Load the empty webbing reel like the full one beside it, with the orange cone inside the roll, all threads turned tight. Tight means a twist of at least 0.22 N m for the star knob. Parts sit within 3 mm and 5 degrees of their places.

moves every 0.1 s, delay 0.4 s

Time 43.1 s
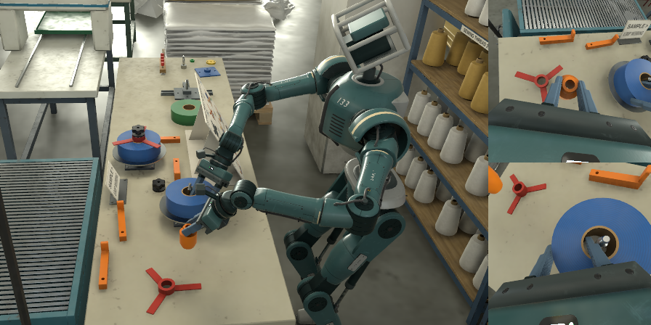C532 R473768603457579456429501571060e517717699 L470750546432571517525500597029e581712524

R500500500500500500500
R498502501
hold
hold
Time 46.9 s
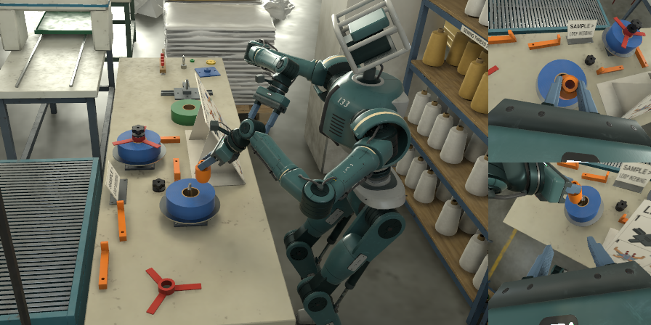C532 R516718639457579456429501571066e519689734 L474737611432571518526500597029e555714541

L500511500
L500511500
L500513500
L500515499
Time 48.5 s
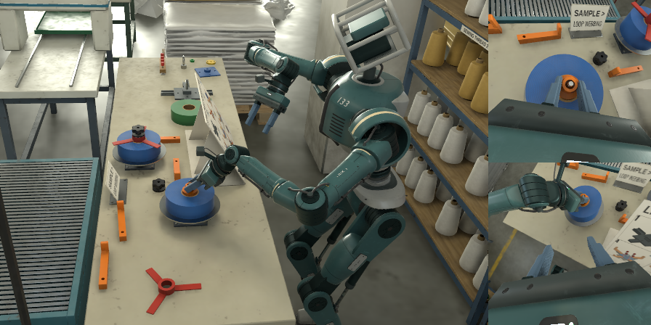C532 R516718639457579456429501571066e519689734 L465761612432570519526499597029e554724546

hold
L500500499
hold
L500499499
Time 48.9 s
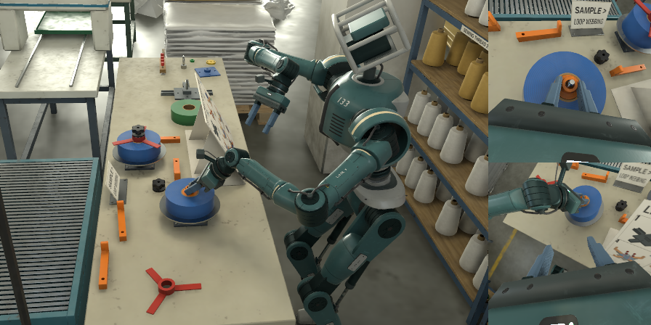C532 R516718639457579456429501571066e519689734 L465763612432571519526500597029e554725546

L503492499
L506484497500499500529
L509474494
L510468488500498499500
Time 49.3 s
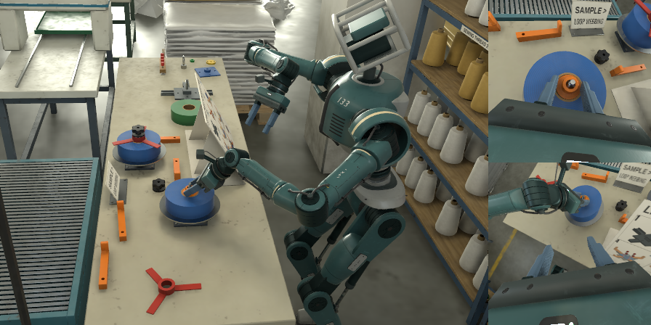C532 R516718639457579456429501571066e519689734 L465763612432570519526500597043e554725546

L506473472500494499500
L501484456500490499500
L499497447500487500500
L498507446500487500500e519497485
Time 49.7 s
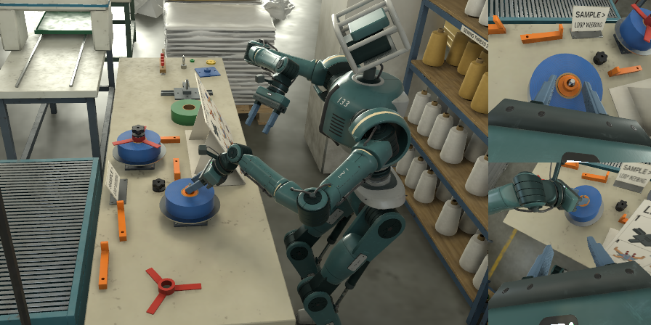C532 R516718639457579456429501571066e519689734 L467756610431570518525499597055e555723544

L498516446500487499500e518499487
R500500500500500501500 L498519447500487499500e517501489
L498522449499487500500e515504492
R500500500 L499524449499487500500e513504494
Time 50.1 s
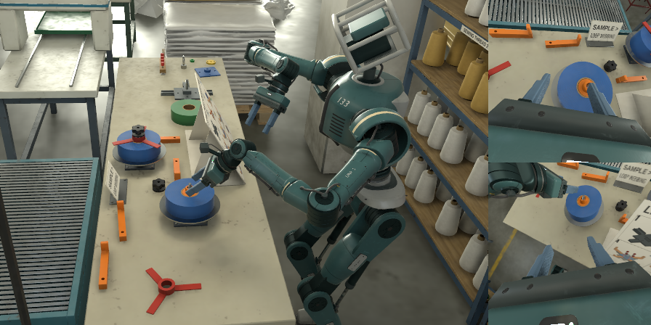C532 R516718639457579456429501571066e519689734 L468748597431571511515499599072e561718537

L499525450499488500500
L499525451500488500500
L499525451500488499500
L499525452500488499500
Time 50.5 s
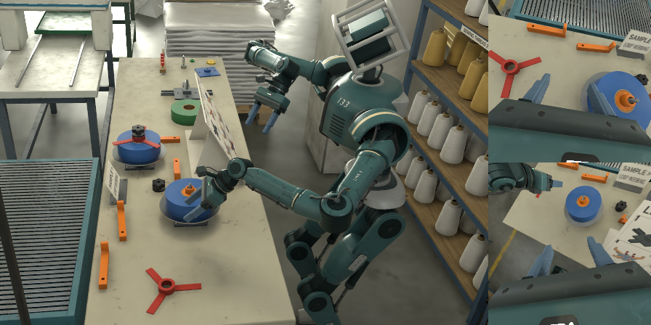C532 R516718639457579456429501571066e519690734 L467756571430572495493499600072e568719532

L499522459500490500500
L500518466500492500500
L500512476500494500500
L500507486500496500500
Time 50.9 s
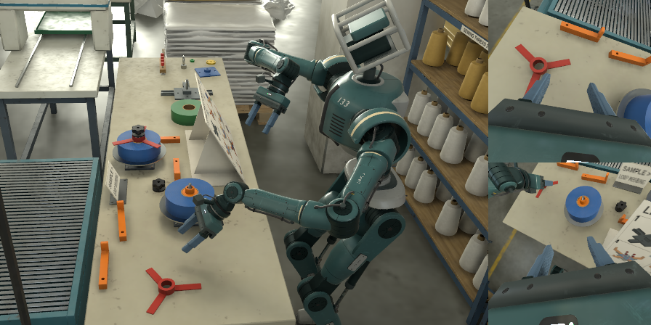C532 R516718639457579456429501571066e519689734 L466767549433572483475500597072e572721531

L500504494
L500502497
hold
L500500499
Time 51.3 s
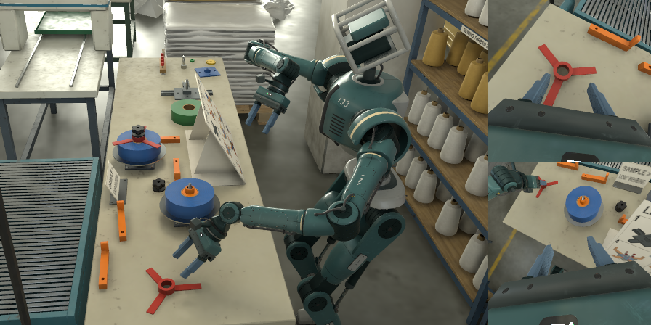C532 R516718639457579456429501571066e519689734 L465775534436572475463500593072e573723531

hold
hold
hold
L494506497500500500492
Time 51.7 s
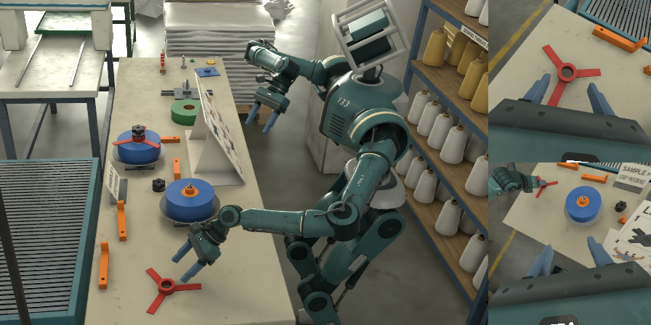C532 R516718639457579456429501571066e519689734 L465776533436572473462500592072e573724531

L489512494
L484519491
L482521489
L485518490499500501500
L490512493
